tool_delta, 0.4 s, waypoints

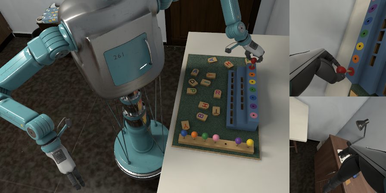R -364 850 356, 0 100 0, 53 0 -85, 96, tips 15 -12 123, 21 106 124, 4 106 125. L 454 933 947, 21 94 28, -83 2 56, 12, tips 16 -28 124, 16 -66 125, 6 -45 63. Camera 1086, -9 77 63, 99 12 0

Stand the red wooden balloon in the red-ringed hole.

L502500504500500500488t501487496i502514496m500500500
